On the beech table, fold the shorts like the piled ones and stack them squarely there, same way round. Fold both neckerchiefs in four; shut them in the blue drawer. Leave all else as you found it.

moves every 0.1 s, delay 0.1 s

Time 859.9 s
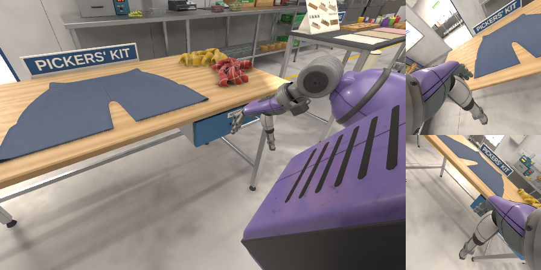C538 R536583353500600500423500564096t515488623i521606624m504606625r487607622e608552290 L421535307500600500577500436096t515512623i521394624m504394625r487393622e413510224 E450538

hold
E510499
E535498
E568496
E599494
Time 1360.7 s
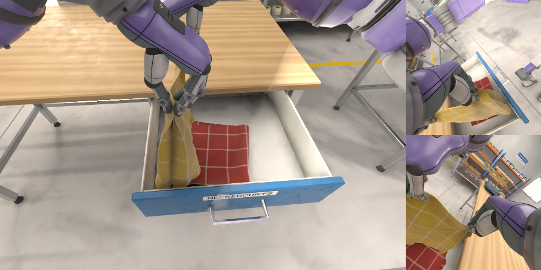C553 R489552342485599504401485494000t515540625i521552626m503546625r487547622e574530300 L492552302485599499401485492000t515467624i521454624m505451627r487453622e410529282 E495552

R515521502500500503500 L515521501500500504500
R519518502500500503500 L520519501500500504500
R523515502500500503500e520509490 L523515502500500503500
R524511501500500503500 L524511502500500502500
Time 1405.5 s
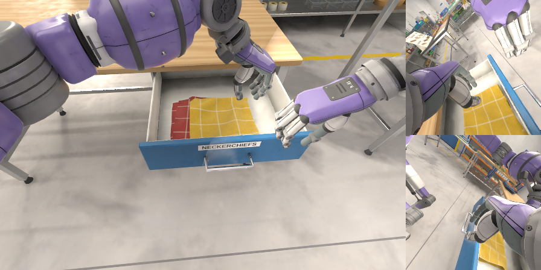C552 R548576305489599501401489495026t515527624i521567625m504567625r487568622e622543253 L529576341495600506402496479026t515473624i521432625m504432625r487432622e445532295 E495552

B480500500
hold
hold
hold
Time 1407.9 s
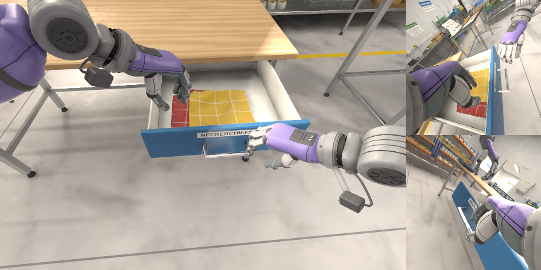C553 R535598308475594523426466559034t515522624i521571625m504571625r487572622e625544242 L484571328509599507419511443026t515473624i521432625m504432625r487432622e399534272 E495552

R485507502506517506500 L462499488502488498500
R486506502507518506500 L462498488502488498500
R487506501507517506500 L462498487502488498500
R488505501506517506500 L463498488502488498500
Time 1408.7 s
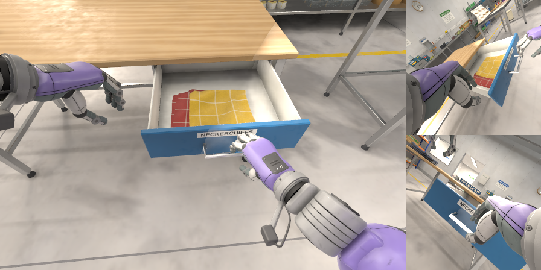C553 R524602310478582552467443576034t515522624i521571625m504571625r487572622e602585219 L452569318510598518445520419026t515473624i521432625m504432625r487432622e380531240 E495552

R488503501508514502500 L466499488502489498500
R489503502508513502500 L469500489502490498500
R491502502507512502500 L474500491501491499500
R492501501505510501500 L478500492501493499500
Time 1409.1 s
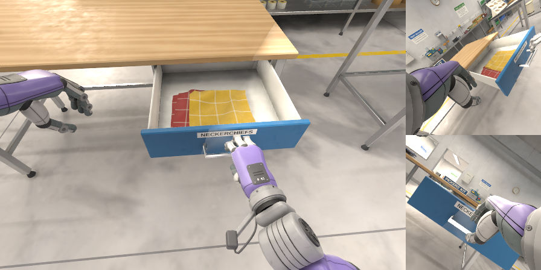C553 R519603311487575565485434573034t515522624i521571625m504571625r487572622e578597205 L438569313510597522459524412026t515473624i521432625m504432625r487432622e376528224 E495552

R494501501504507501500e469502486 L483500494501494499500
R496500501504505501500e481501492 L487500495
R498501501e491500497 L493500498500498500500
Re497500499
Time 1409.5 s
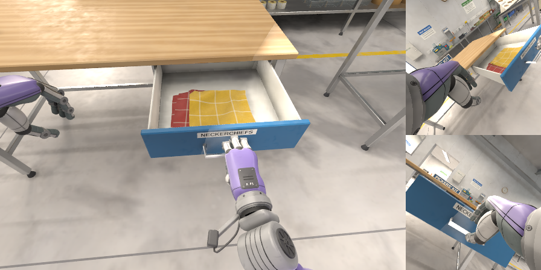C553 R517603312493571570493429571034t515522624i521571625m504571625r487572622e564598198 L431569310509597524465526410026t515473624i521432625m504432625r487432622e376526215 E495552

hold
hold
R500503503e502501504
R500507506500501500500e504502509
R499511509e507503513
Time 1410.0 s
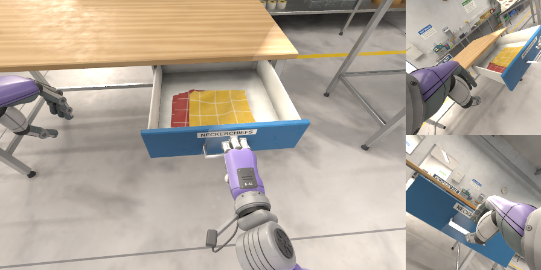C553 R517603312493571570493429570034t515522624i521571625m504571625r487572622e563599199 L431569310509597524466526410026t515473624i521432625m504432625r487432622e376526215 E495552

R499512511e509504516
R499514511e510504517
R499514511
R499511510
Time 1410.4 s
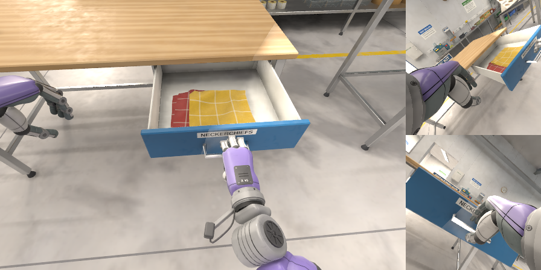C553 R517609316494571570494429570034t515522624i521571625m504571625r487572622e566600205 L431569310509597524466526410026t515473624i521432625m504432625r487432622e376526215 E495552

R499509507
R500505504
hold
hold
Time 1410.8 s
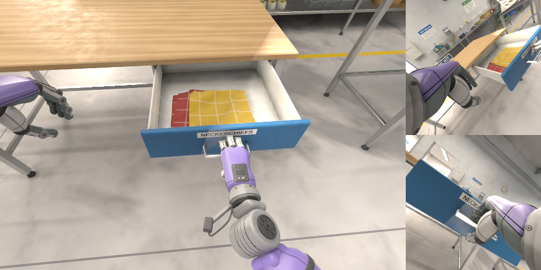C553 R516612319494571570494429571034t515522624i521571625m504571625r487572622e565601207 L431569310509597524466526410026t515473624i521432625m504432625r487432622e376526215 E495552

hold
Rt500506500i500495500m500495500r500494500
hold
Rt500506500i500495500m500495500r500494500
Rt500505500i500495500m500495500r500494500
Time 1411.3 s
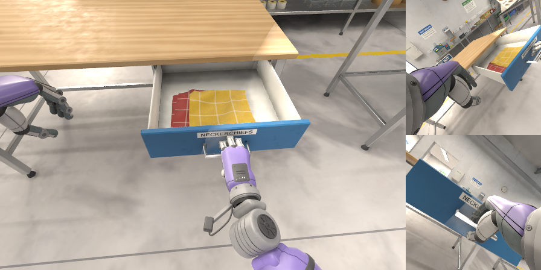C553 R516612319494571570494429570025t515527625i521567625m504567625r487567622e565601207 L431569310509597524466526410026t515473624i521432625m504432625r487432622e376526215 E495552

Rt500504500i500495500m500495500r500494500
Rt500504500i500494500m500495500r500494500
Rt500505500i500494500m500495500r500494499
Rt500505500i500494500m500495500r500494499
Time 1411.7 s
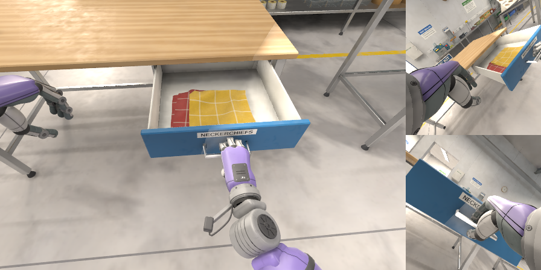C553 R516612319494571570494429570014t515532625i521561626m504561625r487559622e565601207 L431569310509597524466526410026t515473624i521432625m504432625r487432622e376526215 E495552

Rt500505500i500494500m500495500r500494500
Rt500505500i500494500m500495500r500495500
Rt500505500i500494500m500495500r500496500
Rt500505500m500495500
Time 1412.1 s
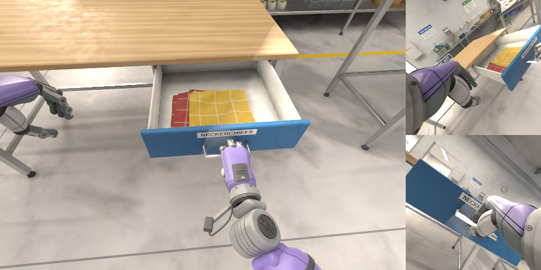C553 R516612319494571570494429570001t515538625i521554626m504555625r487553622e565601207 L431569310509597524466526410026t515473624i521432625m504432625r487432622e376526215 E495552

Rt500507497i499494497m500499499r501495500
Rt502522490i498484493m500496497r501497499
Rt505534481i498477488m501493495r501494497
Rt505535479i498477488m501492495r501493496
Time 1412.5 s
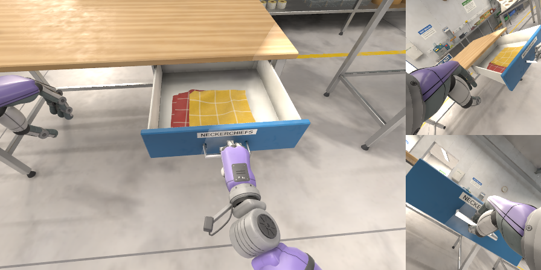C553 R516612319494571570494429571000t515542624i521552625m504551624r487550622e565601207 L431569310509597524466526410026t515473624i521432625m504432625r487432622e376526215 E495552

Rr501494497
Rt505533481i498477488
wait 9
R499498499
R499497499
R499497498
hold
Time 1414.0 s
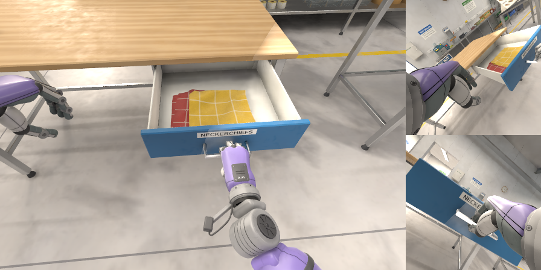C553 R516613319494571570494429570000t515543623i521551625m505548622r487549621e565601207 L431569310509597524466526410026t515473624i521432625m504432625r487432622e376526215 E495552

hold
R499497500t505534480r501495498
R499497503
R499497506
R498497510
R498497514
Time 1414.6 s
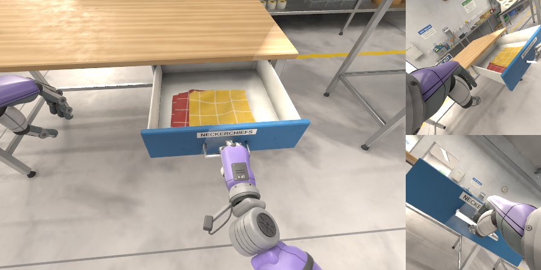C552 R516613320493571570493429571000t515542623i521550625m505548622r488547621e565601208 L431569310509597524466526410026t515473624i521432625m504432625r487432622e376526215 E495552

R499496518i498480489
R499496521
R498496524
R498496525
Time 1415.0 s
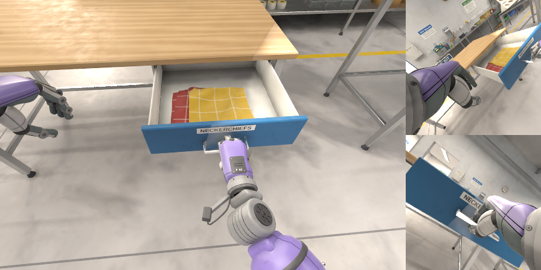C552 R516613325493571570493429570000t514542623i521549624m505548622r488545619e564603213 L431569310509597524466526410026t515473624i521432625m504432625r487432622e376526215 E495552

R498496527
R498496528
R498496528
R498496528
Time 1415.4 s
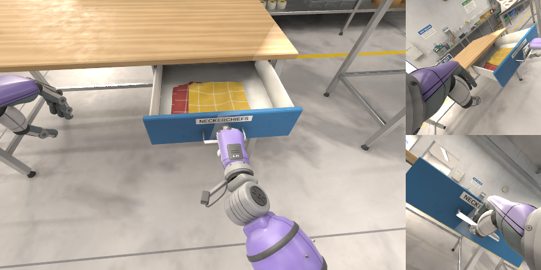C552 R515613334494571570494429570000t514542623i521549624m505548622r488545619e562604222 L431569310509597524466526410026t515473624i521432625m504432625r487432622e376526215 E495552

R498496527
R498496527r500499500
R498496528
R498496528
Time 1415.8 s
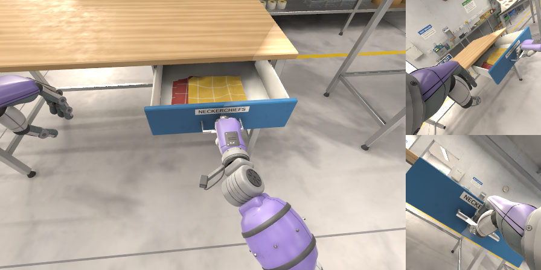C552 R514613344494571570493429570000t514542623i521549624m505548622r488545620e560604230 L431569310509597524466526410026t515473624i521432625m504432625r487432622e376526215 E495552

R498495528r500499499
R498495527r500498499
R498496528
R498495528
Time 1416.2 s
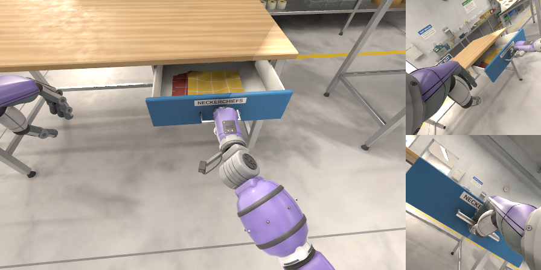C553 R513613353494571570493429570000t514542623i521549624m505548622r488544619e558603239 L431569310509597524466526410026t515473624i521432625m504432625r487432622e376526215 E495552

R498495528
R498495528
R498495528
R498495527
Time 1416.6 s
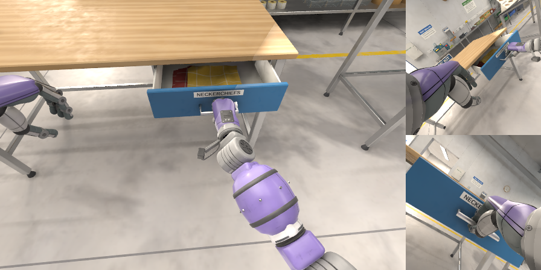C553 R512613363494571570493429570000t514542623i521549624m505548622r488544619e555602247 L431569310509597524466526410026t515473624i521432625m504432625r487432622e376526215 E495552

R498495528
R498495527
R498495528
R498495527
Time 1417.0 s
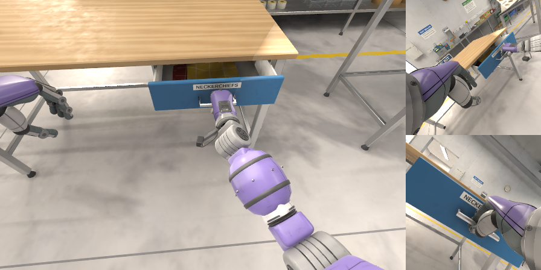C553 R512613372494571570493429570000t514542623i521549624m505548622r488544619e552599255 L431569310509597524466526410026t515473624i521432625m504432625r487432622e376526215 E495552

R498495527
R498495524
R498495523
R498495521
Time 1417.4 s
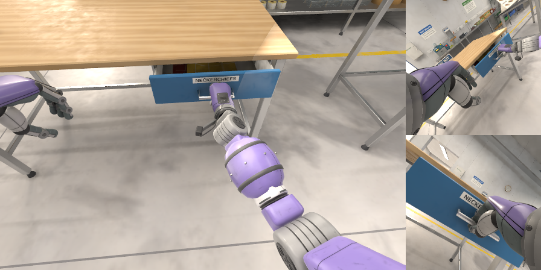C553 R511613381494571570493429570000t514542623i521549624m505548622r488544619e548596262 L431569310509597524466526410026t515473624i521432625m504432625r487432622e376526215 E495552

R498495518
R499495516
R499495513
R499495511
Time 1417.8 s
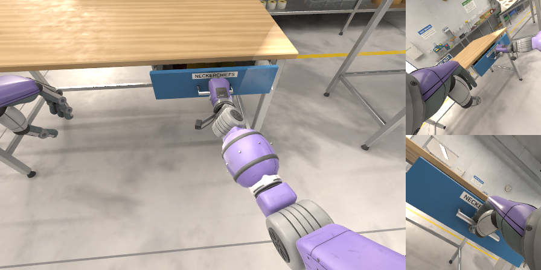C553 R510613387494571570493429570000t514542623i521549624m505548622r488544619e545593267 L431569310509597524466526410026t515473624i521432625m504432625r487432622e376526215 E495552

hold
hold
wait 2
R500495506
R499495508
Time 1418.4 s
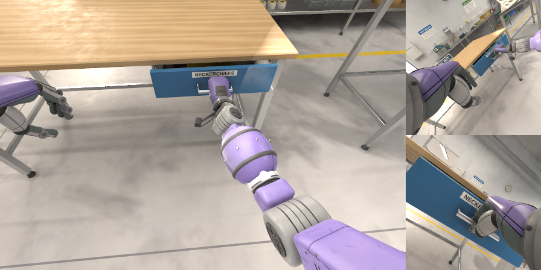C553 R510613388494571570493429570000t514542623i521549624m505548622r488544619e544592268 L431569310509597524466526410026t515473624i521432625m504432625r487432622e376526215 E495552

R499495509
R499495509
R499495509
R499495509
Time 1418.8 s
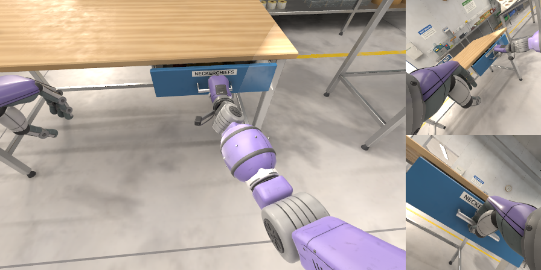C553 R510613390494571570493429570000t514542623i521549624m505548622r488544619e543591269 L431569310509597524466526410026t515473624i521432625m504432625r487432622e376526215 E495552

R499495510
R499495510
R499495509e503492510
R499495509e505492511
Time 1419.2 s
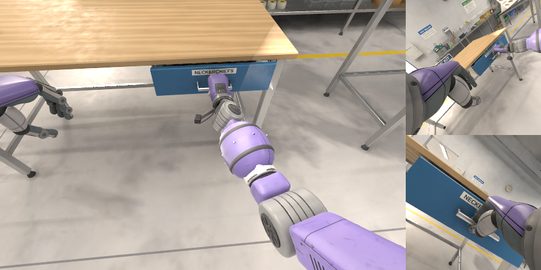C553 R510613392494571570493429570000t514542623i521549624m505548622r488544619e541590271 L431569310509597524466526410026t515473624i521432625m504432625r487432622e376526215 E495552

R499495509
R499495510
R499495510 L500500500
R499495510
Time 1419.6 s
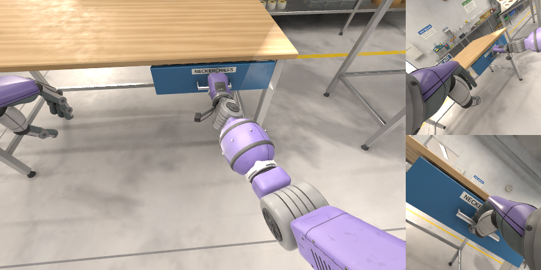C553 R510613394494571570493429570000t514542623i521549624m505548622r488544619e542588273 L431569310509597524466526410026t515473624i521432625m504432625r487432622e376526215 E495552

R499495509e502492510
R499495509e503491511
R499495509e501491510
R499495510
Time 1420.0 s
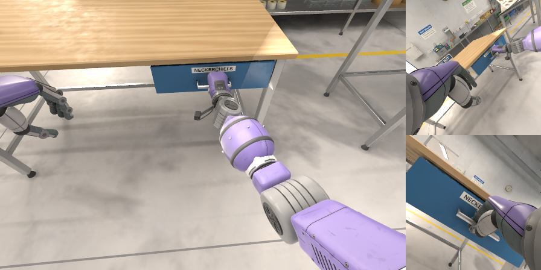C553 R510613395494571570493429570000t514542623i521549624m505548622r488544619e542587276 L431569310509597524466526410026t515473624i521432625m504432625r487432622e376526215 E495552

R499495510
R499495510
R499495511e500490511
R499494512e501489512
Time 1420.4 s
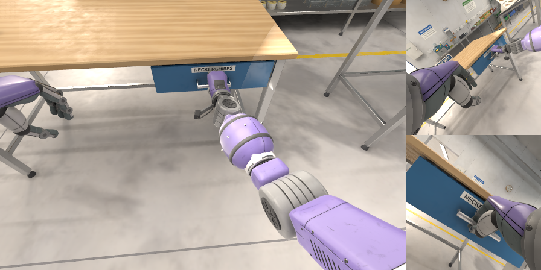C552 R509614397494571570493429570000t514542623i521548624m505548622r488543619e541585277 L431569310509597524466526410026t515473624i521432625m504432625r487432622e376526215 E495552

R500500499r500500501e499501498
Re498504495
R500498499
hold
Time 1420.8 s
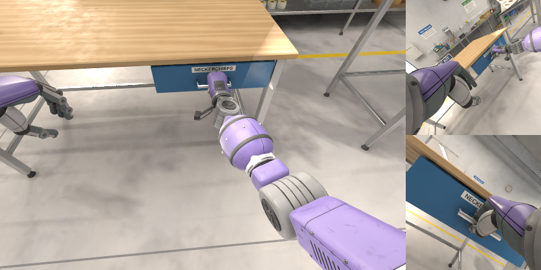C553 R509614396494570571493429570000t514543623i521549624m505548622r488543620e542585277 L431569310509597524466526410026t515473624i521432625m504432625r487432622e376526215 E495552

hold
Rt506533480i498481489
R500500500500500500500t505527485i499484492m499497499r500501500
Rt503519490i499489495m499500500r500502500
R500499500t502510494i500494497m499502501r500503501
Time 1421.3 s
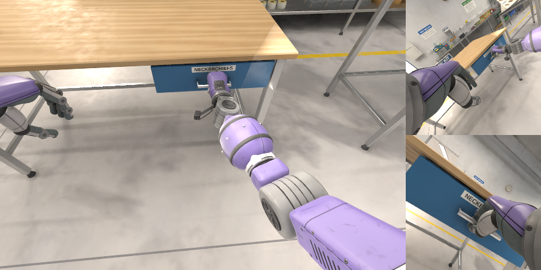C553 R509614396494570571494429570000t514544622i521549624m505549622r488543620e542585277 L431569310509597524466526410026t515473624i521432625m504432625r487432622e376526215 E495552

Rt501502498i501499499m499504502
R500500500500500500500t500497500i500502501m499505503r499502501
hold
Rm500501501
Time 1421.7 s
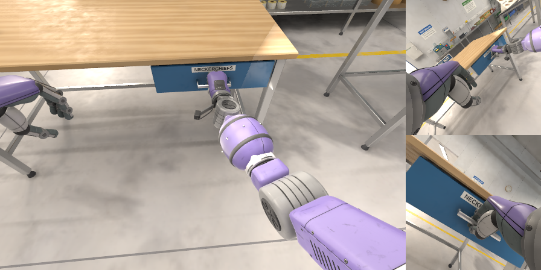C553 R509614397493570571494429570000t514542622i522551625m503553624r488546621e541585277 L431569310509597524466526410026t515473624i521432625m504432625r487432622e376526215 E495552

Rt501501501i500499500r500504500
hold
Rt501498501i500502500m500503500r500507501
Rt500490501i500513502m500509500r500512501
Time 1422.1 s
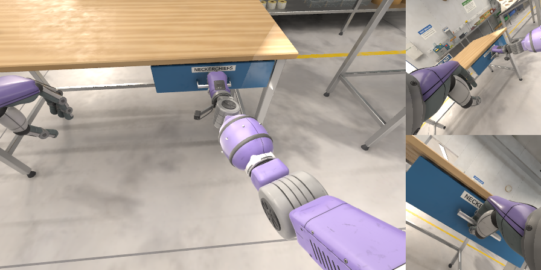C553 R509614397493570571494429570000t514541623i522552626m503554625r487549621e541585277 L431569310509597524466526410026t515473624i521432625m504432625r487432622e376526215 E495552

Rt500484501i500512500m501514500r500515501
Ri499516500r501510499
Ri499508498m500508500r500509500
Rt501497500i499505499m500507501
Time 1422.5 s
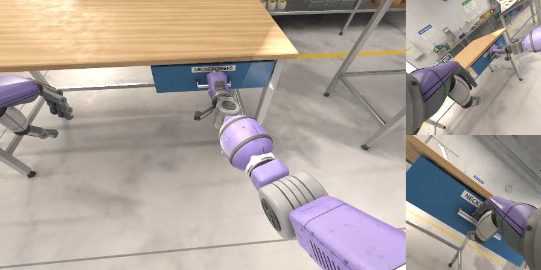C553 R509614396494570571494429570024t514526624i522567626m504563624r488564621e541585277 L431569310509597524466526410026t515473624i521432625m504432625r487432622e376526215 E495552

Rt501500500i500500499m500508501
Rm500508502
Rm500509502
hold
Rm500510502
Rm500510503
Rm500510503
Rm500510503
Rm500510502
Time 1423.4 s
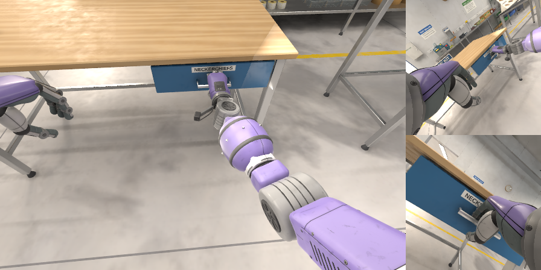C553 R509615396494570571494429570027t515526624i521568625m504566624r487569622e541586277 L431569310509597524466526410026t515473624i521432625m504432625r487432622e376526215 E495552

Rm500511502
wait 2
R500493500
R500487496499500500500m500512503
R501483490
R502482485m500506501
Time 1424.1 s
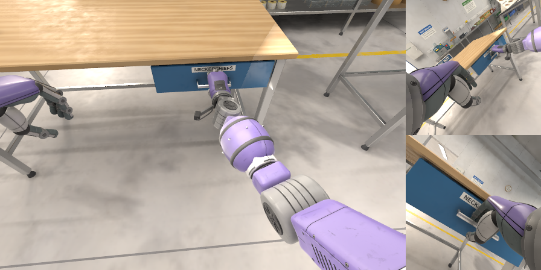C553 R510612395494570571494429570030t515526624i521568625m504572626r487569622e543587275 L431569310509597524466526410026t515473624i521432625m504432625r487432622e376526215 E495552

R502480478499499499500m500496499
R502477473498499499500m500491498
R505479471498499500500m500492498
R509482471498499500500m500495499
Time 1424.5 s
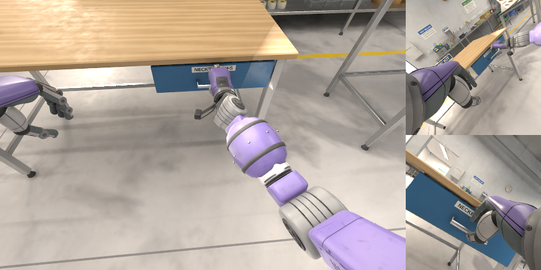C553 R510604386494572569493430571030t515526624i521568625m504573627r487569622e553591270 L431569310509597524466526410026t515473624i521432625m504432625r487432622e376526215 E495552

R512485471497498500500
R513486471497497499500
R513488471497497499500
R515488470496498499500
